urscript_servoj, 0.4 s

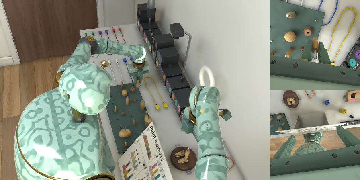R joints 136 33 -101 103 -94 115 -150, 411 -131 455, 0 0 -100, 0 -100 0, 110. L joints 81 67 -97 69 114 -79 -69, 473 533 91, 0 0 -100, 100 -8 0, 17. Torso joints 338. Base. Camera 1 -618 1322, 26 64 -72, 94 -33 4
servoj([2.3716, 0.5735, -1.7614, 1.7952, -1.6417, 2.0101, -2.6238]) # right
rq_move(0) # right
servoj([1.4051, 1.1644, -1.6986, 1.2124, 1.9901, -1.3725, -1.2089]) # left
rq_move(215) # left
set_torso([0.338])
set_base([0.000, 0.000, 0.0000])

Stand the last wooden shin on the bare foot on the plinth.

servoj([2.3775, 0.5731, -1.7603, 1.7924, -1.6405, 2.0152, -2.6278]) # right
servoj([1.5039, 1.0951, -1.7765, 1.4512, 1.9298, -1.4086, -0.8737]) # left
rq_move(255) # left
set_torso([0.336])
set_base([0.000, 0.000, 0.0004])
